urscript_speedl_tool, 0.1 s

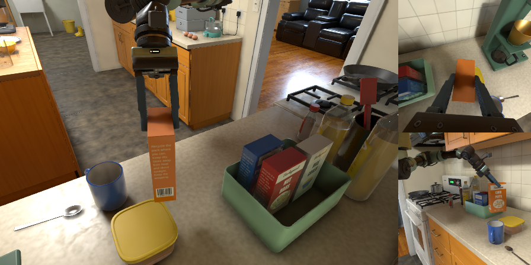R -62 231 345, 12 77 -63, -98 0 -18, 44. Camera 504, 2 58 81, 100 -4 0

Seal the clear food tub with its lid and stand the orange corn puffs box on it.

speedl(in_tool([0.097, 0.088, 0.111, -0.52, 0.03, 0.62]), a=5)
rq_move(121)
